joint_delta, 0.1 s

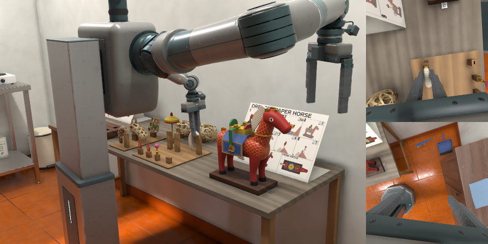R joints 34 101 -23 115 -77 96 -143, 383 -577 1173, 0 0 -100, -29 -96 0, 128. L joints 80 50 -109 93 -96 60 -37, 599 332 837, 1 -8 -100, -99 -14 0, 20. Torso joints 798. Base. Camera -555 -1248 1427, 54 80 -26, 82 -57 -4

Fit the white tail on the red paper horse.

L505503502504503506499498
